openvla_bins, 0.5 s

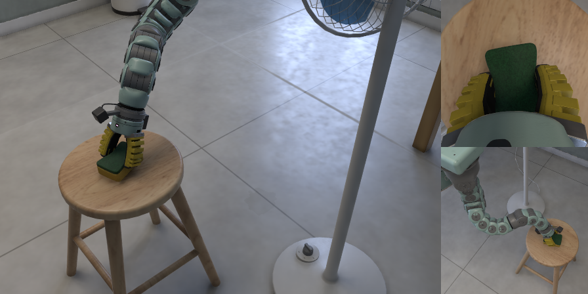R -233 24 1095, -27 93 25, -85 -35 40, 50. Camera 1204, -1 -76 -65

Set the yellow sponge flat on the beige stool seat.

128 129 128 128 128 128 211
